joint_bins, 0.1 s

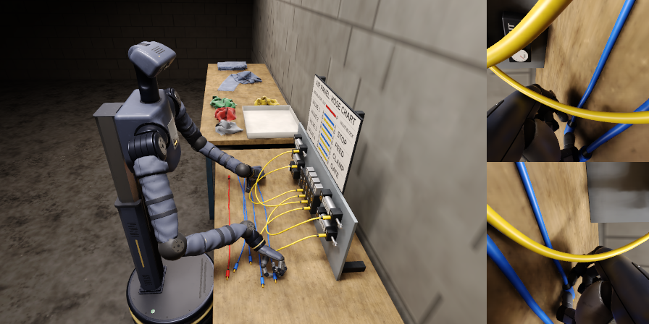R joints 14 38 -42 88 -19 -68 36, 510 -394 2, 0 -68 -73, 100 0 1, 2, tips 17 34 106, 18 59 108, 6 43 69, -10 40 61, -21 40 55. L joints 20 21 -50 85 -24 -88 40, 505 264 7, -10 67 -74, -99 -13 1, 7, tips 17 -31 106, 18 -63 108, 6 -43 74, -10 -40 66, -21 -39 60. Torso joints 784. Base. Camera 320 -1067 989, 7 84 -54, 100 -7 1

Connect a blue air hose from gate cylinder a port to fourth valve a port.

128 130 129 133 130 125 126 0 128 127 129 128 129 129 128 128 127 128 128 128 128 128 127 128 128 128 128 128 128 128 22 129 128 128 128 128 128 128 128 128 128 128 128 128 128 128 128 128 128 128
